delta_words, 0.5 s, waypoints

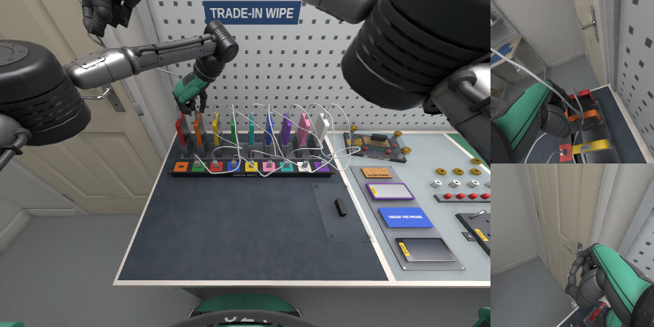R -281 86 394, -53 81 -25, -57 -13 81, 0, tips 18 39 107, 19 52 108, 6 44 64, -10 42 57, -22 41 52. L -158 304 498, 0 98 22, 98 -4 17, 13, tips 15 -27 124, 15 -66 125, 7 -44 74, -10 -41 65, -22 -39 60. Base. Head 0 43. Camera 489, 0 74 67, 100 0 0

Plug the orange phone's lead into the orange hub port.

R right 0t501504498i500496498m500500500r501499501l501500500 L left 1 up 4 near 45 tipaway 3 cw 14 tipleft 2 open 7t500505500i500495500m500500499r500500500l500500500 B500500500 E503497
